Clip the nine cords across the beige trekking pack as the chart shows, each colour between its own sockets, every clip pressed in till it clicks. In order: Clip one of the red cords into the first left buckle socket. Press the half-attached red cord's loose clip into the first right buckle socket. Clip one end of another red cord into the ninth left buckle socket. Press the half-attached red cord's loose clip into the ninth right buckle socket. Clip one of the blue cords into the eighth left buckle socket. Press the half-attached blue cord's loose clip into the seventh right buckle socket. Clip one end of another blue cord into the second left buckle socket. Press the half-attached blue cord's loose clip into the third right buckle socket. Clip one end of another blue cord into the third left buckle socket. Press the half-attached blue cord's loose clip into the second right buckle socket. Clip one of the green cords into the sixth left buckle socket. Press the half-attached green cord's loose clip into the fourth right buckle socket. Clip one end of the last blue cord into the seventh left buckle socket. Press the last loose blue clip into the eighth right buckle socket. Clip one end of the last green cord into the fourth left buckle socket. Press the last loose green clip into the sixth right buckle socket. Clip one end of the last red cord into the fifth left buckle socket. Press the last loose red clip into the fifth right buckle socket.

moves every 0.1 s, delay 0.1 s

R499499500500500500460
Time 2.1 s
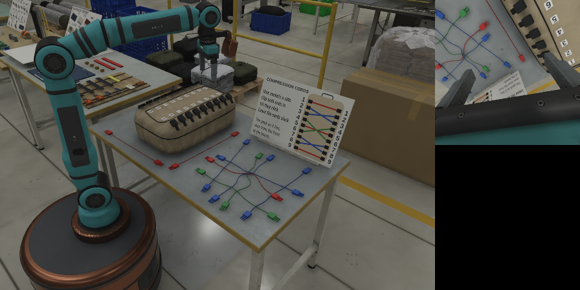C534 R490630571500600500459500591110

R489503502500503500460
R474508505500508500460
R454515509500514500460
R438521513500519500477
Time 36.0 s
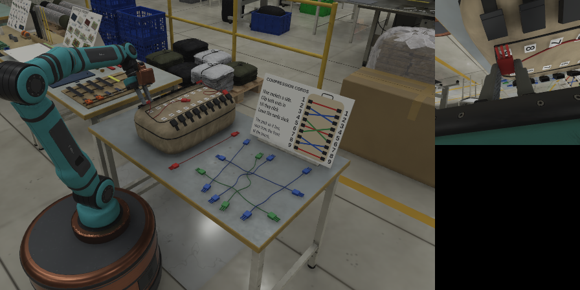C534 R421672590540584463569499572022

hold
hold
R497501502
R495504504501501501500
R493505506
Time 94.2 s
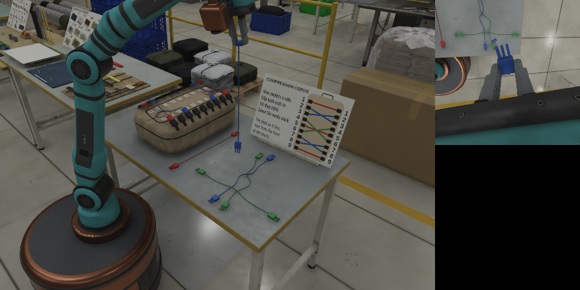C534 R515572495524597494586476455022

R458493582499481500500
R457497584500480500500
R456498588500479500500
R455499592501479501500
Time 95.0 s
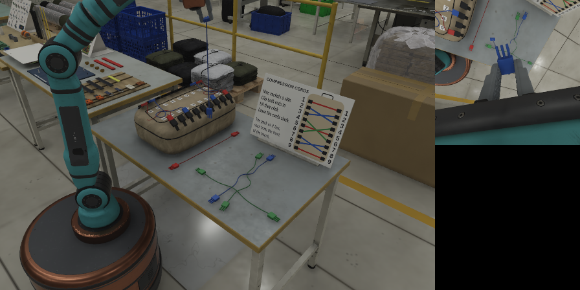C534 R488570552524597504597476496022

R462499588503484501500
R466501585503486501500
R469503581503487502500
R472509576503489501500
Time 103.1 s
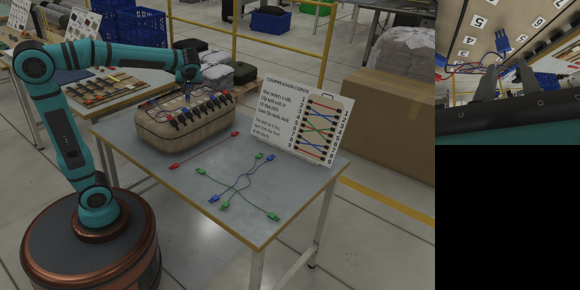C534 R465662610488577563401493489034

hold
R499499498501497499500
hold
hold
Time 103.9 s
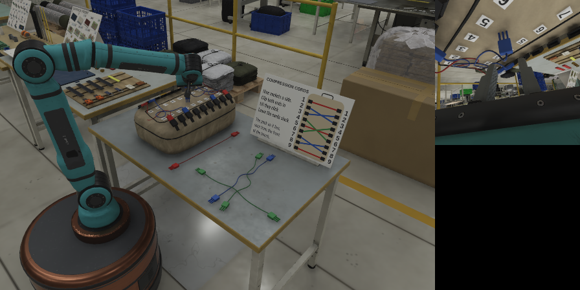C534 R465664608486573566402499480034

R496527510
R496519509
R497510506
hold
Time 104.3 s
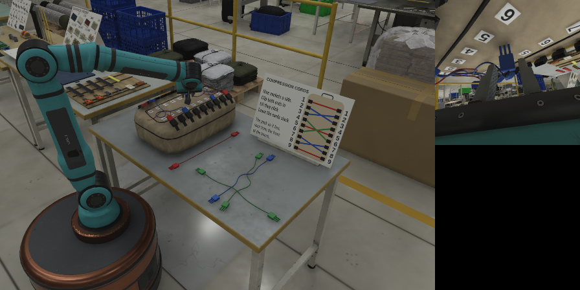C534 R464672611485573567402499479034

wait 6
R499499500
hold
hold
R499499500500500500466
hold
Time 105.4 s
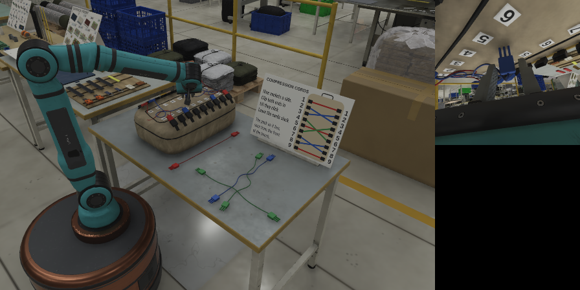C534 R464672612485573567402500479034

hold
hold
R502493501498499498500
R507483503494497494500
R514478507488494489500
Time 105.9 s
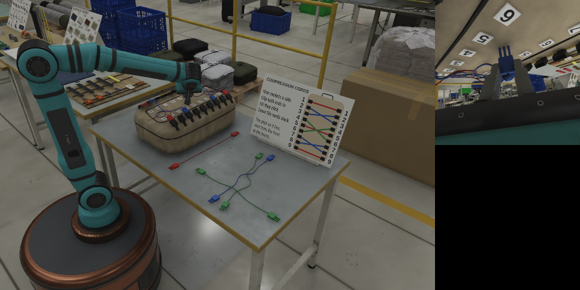C534 R464672612485573567402500479022

R522481512481491484500
R529488516475487481500
R534495518471485480500
R536498518469483480500
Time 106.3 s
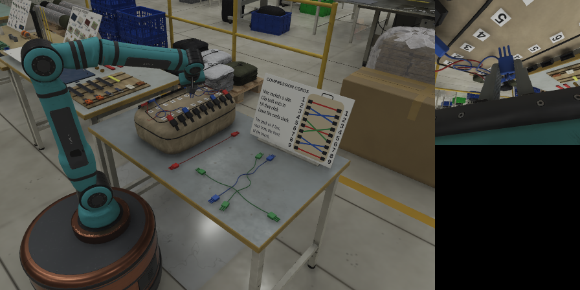C534 R471667615493587549406510468022

R536499518468482480500
R536499517467482482500
R536499518466481483500
R536500516466482485500
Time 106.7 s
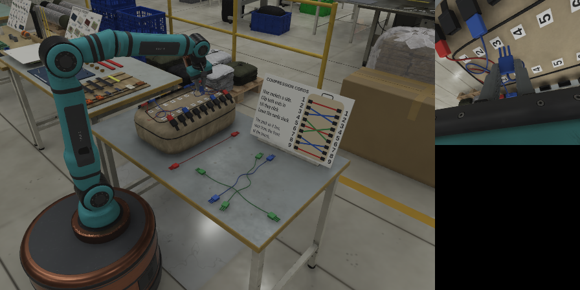C534 R481667620504598521415514449022

R536502515467482487500
R532506509473486491500
R526512501482491494500
R518514495490495497500
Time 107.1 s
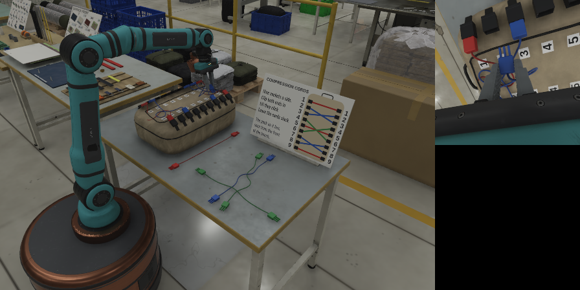C534 R492668625517598489428504430022

hold
hold
R501501498
hold
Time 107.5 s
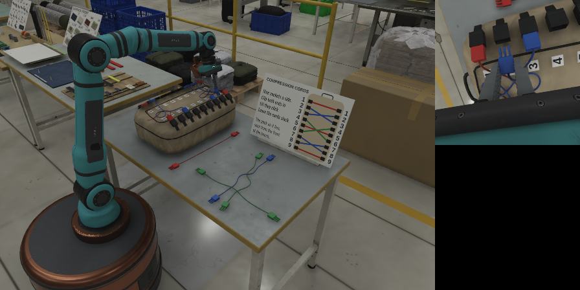C534 R497672624520596481432500427022

hold
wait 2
R502501496500500499500
R505503493
R507505491
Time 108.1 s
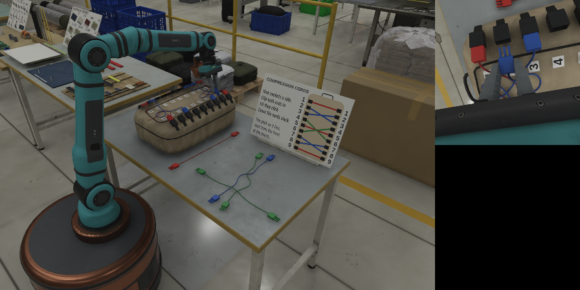C534 R497672624520596481432500427022

R508506491
R508506491
R508506491
R508506491
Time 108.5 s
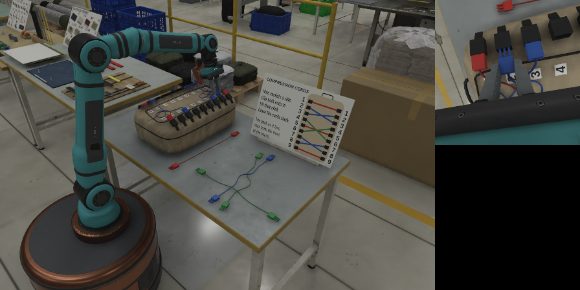C534 R499674622521596481432501427022

R507506492
R505504493
R504504494499500499500
hold
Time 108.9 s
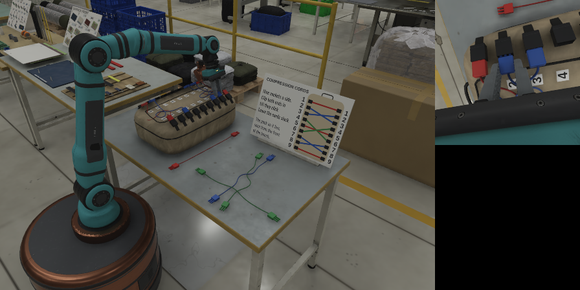C534 R501675620521596481432501427022

hold
hold
R502502497499500500512
hold
hold
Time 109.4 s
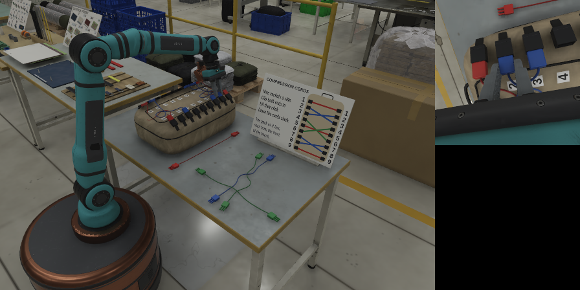C534 R501675620521596481432501427022

hold
R498494500500500499500
R495479502
R491463502501500500500
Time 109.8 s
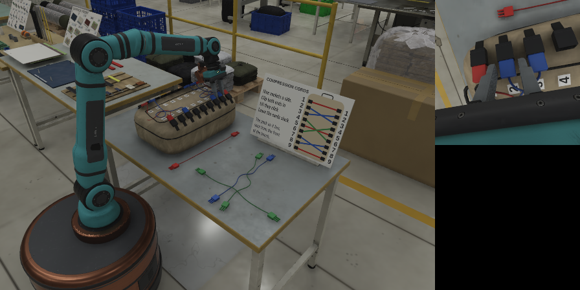C534 R502676620521596480432500427034

R487455484503500502500
R485457460504500504500
R484468436505500505500
R485479421506500506500
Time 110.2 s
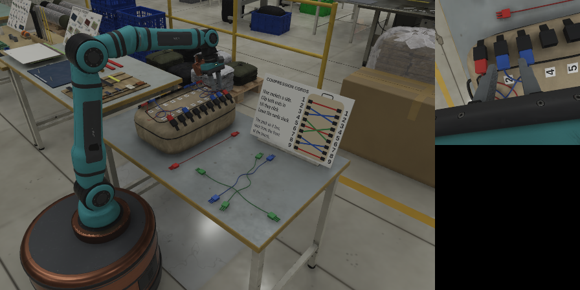C534 R499664614519597483432501427034

R485492415506501506500
R486503412506501507500
R485514413505501507500
R486522414505500506500
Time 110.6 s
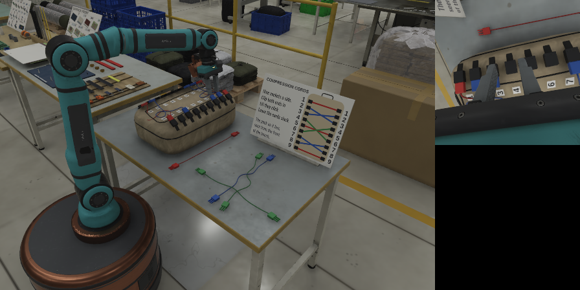C534 R495661588512599490431501427034

R486530417505500506500
R486537419505500506500
R486543422504500505500
R487548424504501505500
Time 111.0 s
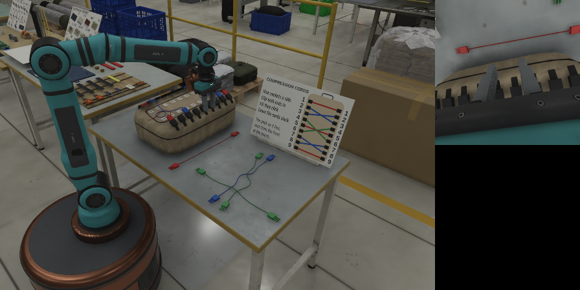C534 R491669566506600495431501427034

R488553427503501504500
R489557429502501503500
R489561432501500502500
R489562436501500502500
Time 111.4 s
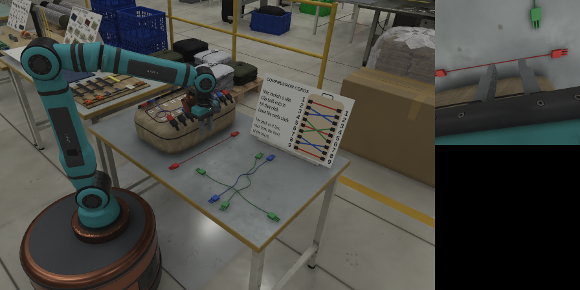C534 R488687540501600500431501428034

R491556446
R493547457
R495531473
R497517485
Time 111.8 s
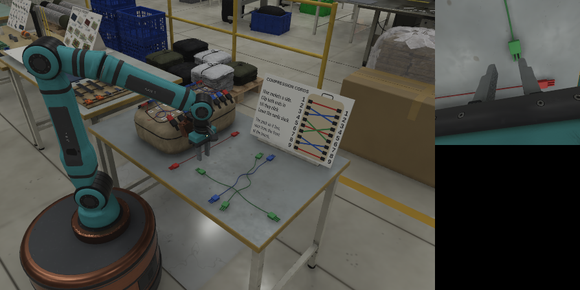C534 R485702525500600501431501428034

hold
hold
hold
hold
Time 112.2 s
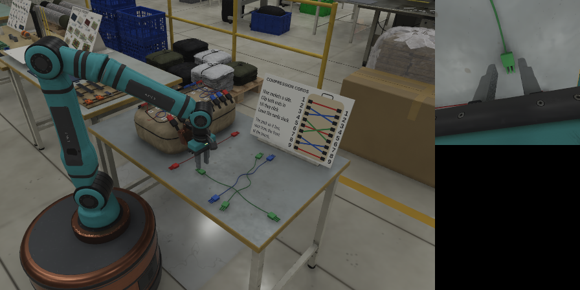C534 R485707522500600500431500428034

R499509501
R499519501
R499528501
R499529501
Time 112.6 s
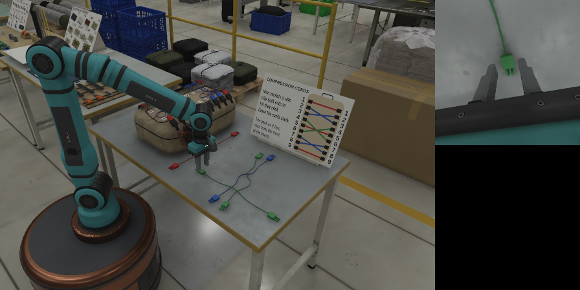C534 R485710522500600500431500428034

R498521501
hold
R499504500500499499500
hold
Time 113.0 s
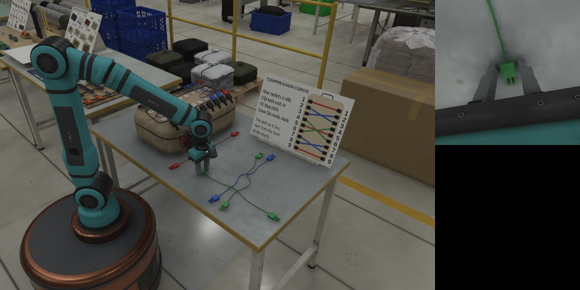C534 R485717522500600500431500428034

R499500500
hold
hold
hold
R499499500500500500466
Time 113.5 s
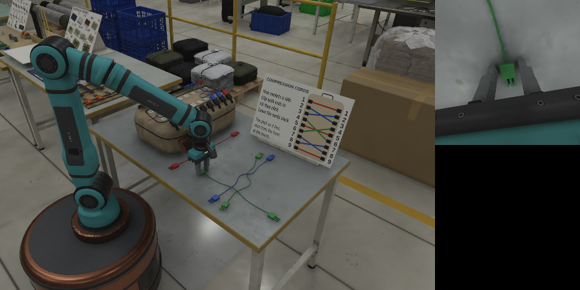C534 R485717522500600500432500427034

hold
hold
hold
R501491498
R505477495
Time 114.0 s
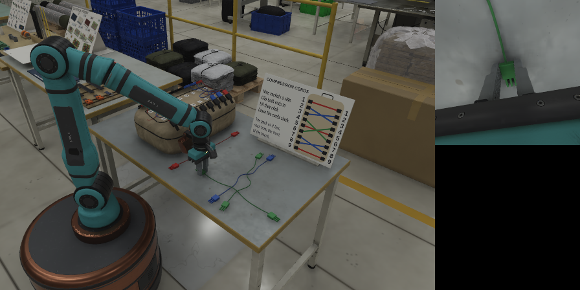C534 R485717522500600500432500427022

R512463487
R521454479
R530449469
R538446460499501500500
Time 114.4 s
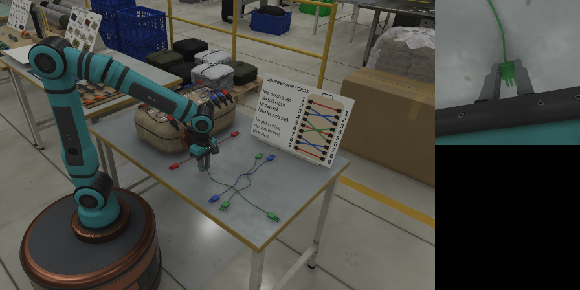C534 R488709519500600500432501427022

R546443453
R552441446499500499500
R557439442499500498500
R559437439
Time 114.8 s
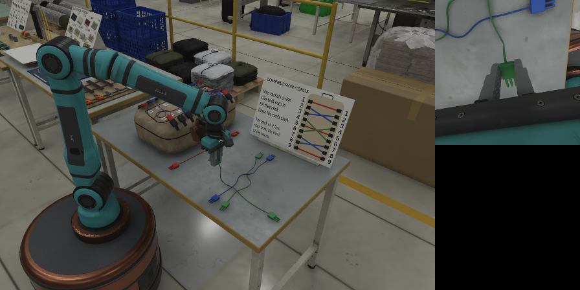C534 R501692506500600500431500427022

R561435438498500497500
R561434437498500496500
R559433440497500495500
R555433444497499495500
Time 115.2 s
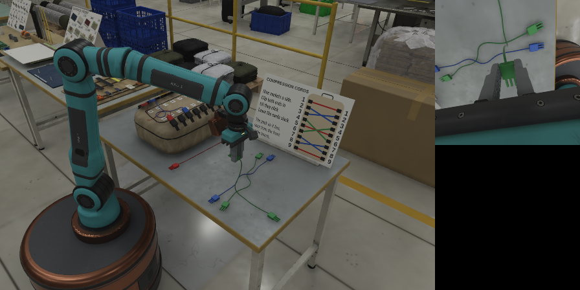C534 R520673488503600500431502427022

R544444457497499495500
R528463472
R513481487
hold
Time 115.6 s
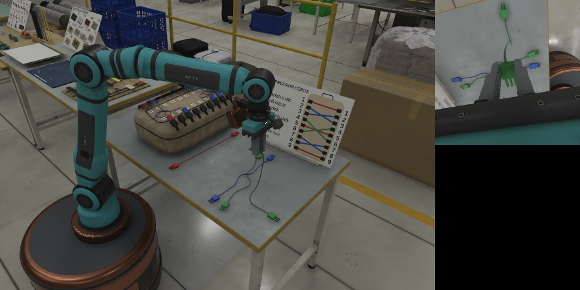C534 R535655473507600498432503427022

hold
hold
hold
hold
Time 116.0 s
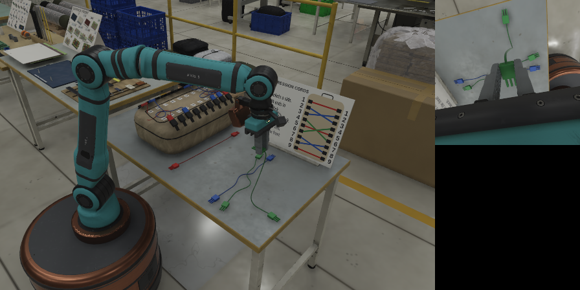C534 R536653472508600497432503427022

hold
hold
hold
hold
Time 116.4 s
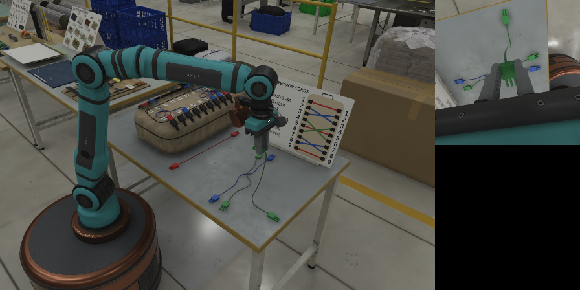C534 R536653472508600497432503427022

hold
hold
R511476489500500498500
R523454479499499495500
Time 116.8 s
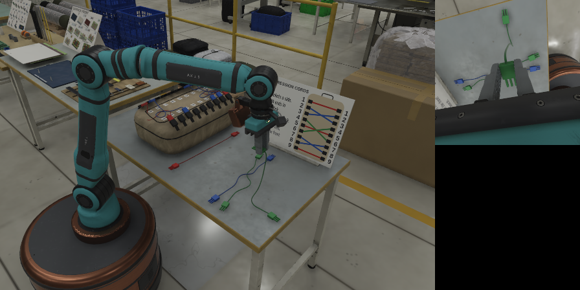C534 R536653472508600497432503427022

R529434475498499493500
R527427478497499492500
R518423488496499490500
R509423496496499490500
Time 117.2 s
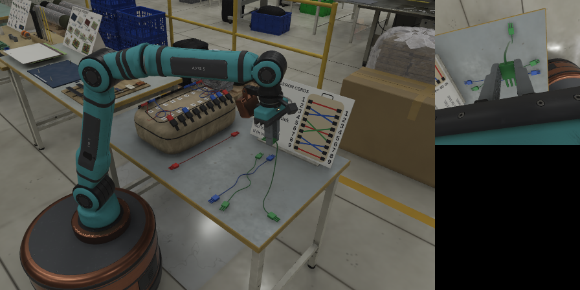C534 R544638465513599496433506426022

R503422503496498489500
R499421508496498489500
R498421513496497488500
R497422517496497488500
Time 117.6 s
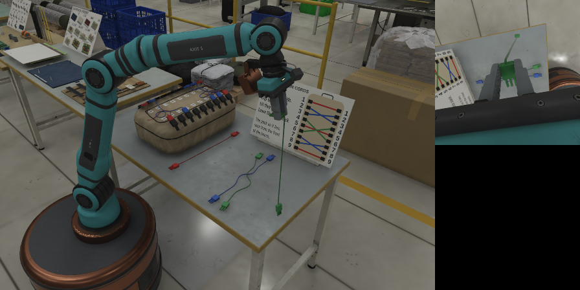C534 R547615465524597492435510425022

R496426524496496489500
R495430530497495492500
R494437537498495495500
R492443544500494497500
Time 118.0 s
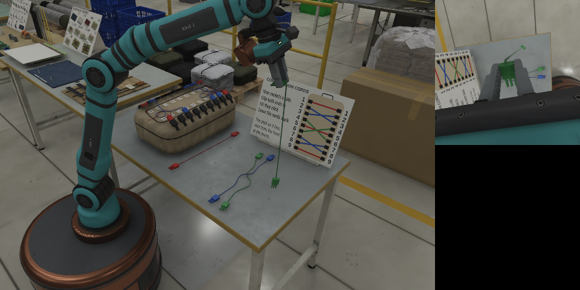C534 R546592471535593490439514422022

R491452553500493498500
R489460560501492499500
R487471568501492500500
R485481574501491500500
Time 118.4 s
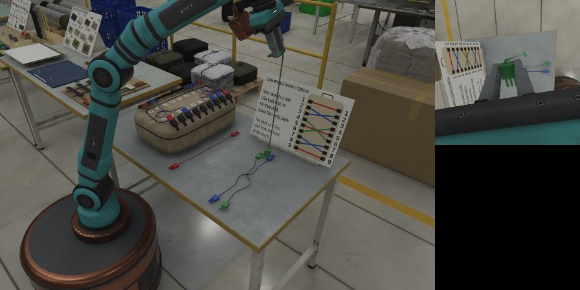C534 R544576485538592492445515418022

R482489581501490500500
R480494586501489500500
R478496591502488500500
R477498594502487500500
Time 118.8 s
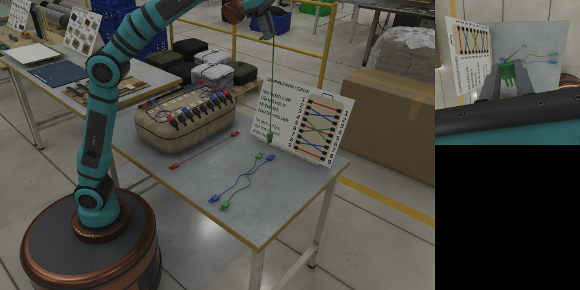C534 R539571509538592496453515413022

R476499594503487500500
R474499593503488500500
R472499594503488500500
R469498596503487500500
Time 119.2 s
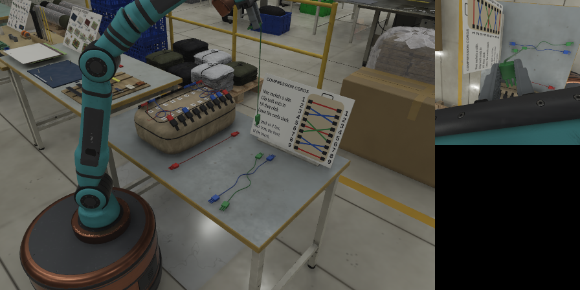C534 R531571541539592503466517407022

R467499596502487502500
R464498594502488504500
R462499589501489506500
R461499585501489508500
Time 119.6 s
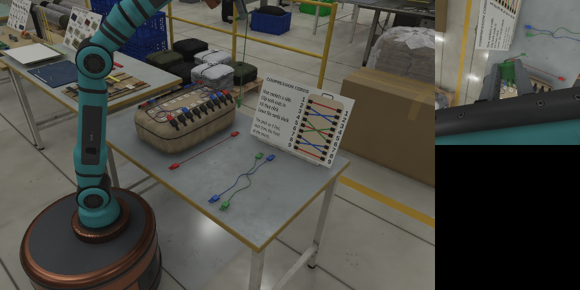C534 R523571566537593509477518404022

R459498578501490506500
R457498572501490505500
R455499564502492503500
R454499558502492502500
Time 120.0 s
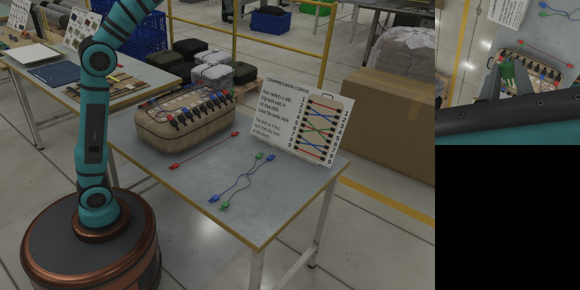C534 R511571591529595513486517403022

R453501550502493501500
R452504543502494501500
R451513535502495502500
R450523528501496504500
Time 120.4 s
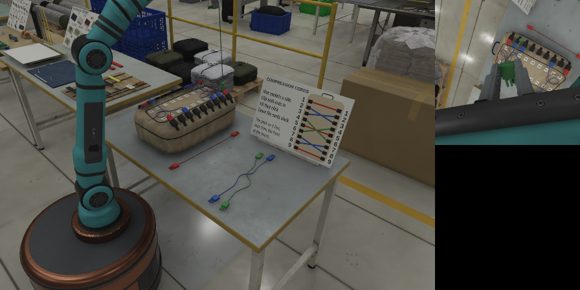C534 R497571608527595516493519402022

R449533522499497506500
R448539518498498508500
R446539516498499507500
R443534514498500507500
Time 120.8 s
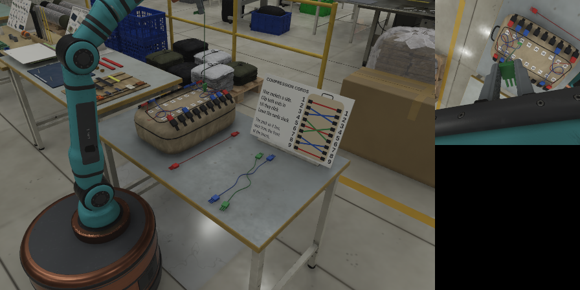C534 R482580616522596517496518402022

R437524512498500506500
R434515508497502507500
R436514500495505507500
R443520490493510506500
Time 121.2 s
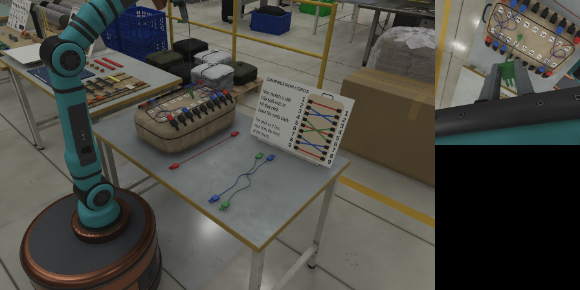C534 R463589620516598514494515401022

R454531478491515502500
R463542469490519499500
R472556460488523494500
R480567456488527490500
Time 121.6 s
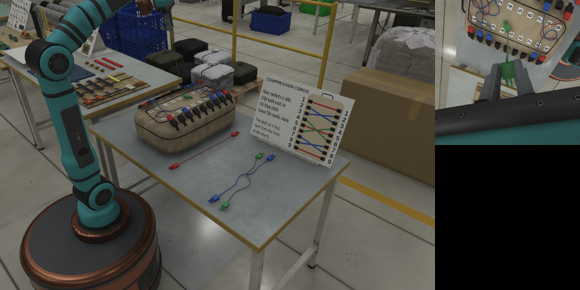C534 R447600615514599502478505403022

R487577457488529486500
R493583463488529484500
R498587475489526483500
R502589488490523483500
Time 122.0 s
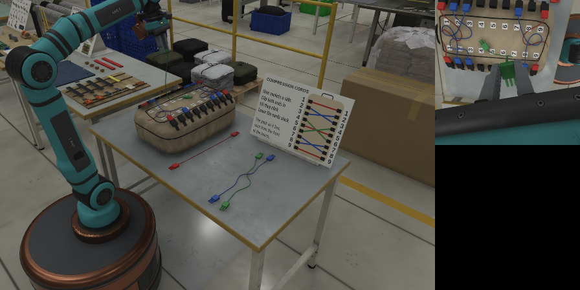C534 R443620603524596485453498412022

R504587503491518484500
R504583516492513487500
R502576527494508491500
R500568532496504494500
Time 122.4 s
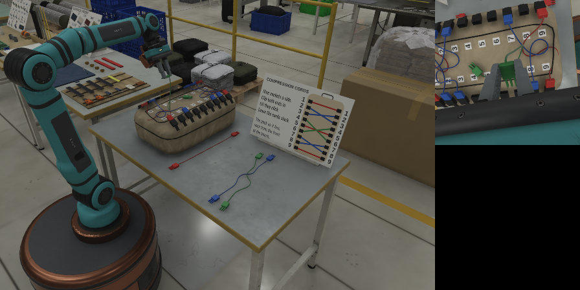C534 R444648602535588469434500425022

R497556532
R495543527499500499500
R495527518
hold
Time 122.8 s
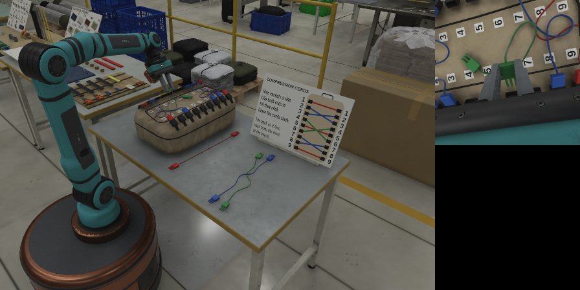C534 R444667612538585464431500427022

hold
hold
hold
hold
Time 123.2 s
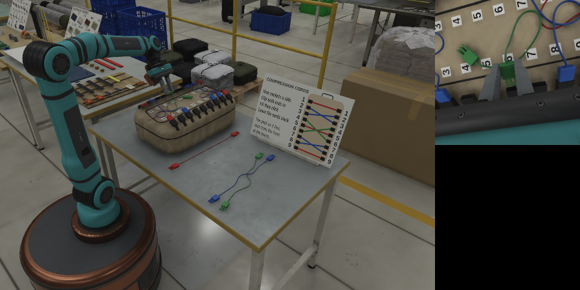C534 R443671615538585464432500427022

R497502502
R494505504500500501500
R492507506
R492507506
R492506506
